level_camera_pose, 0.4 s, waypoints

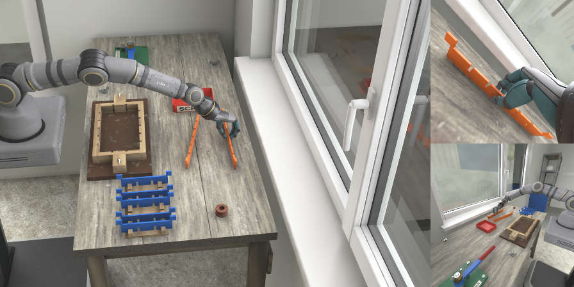R 54 1126 1547, 8 100 1, 99 -8 13, 8, tips 13 28 104, 20 50 105, 5 48 105. Base. Camera 1151, 1 60 80, 100 -1 0
R513781637508600501599492513008t500500500i500500500m500500500 B500500500

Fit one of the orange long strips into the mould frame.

R514781637508600501599492512000t500504500i500493500m500495500
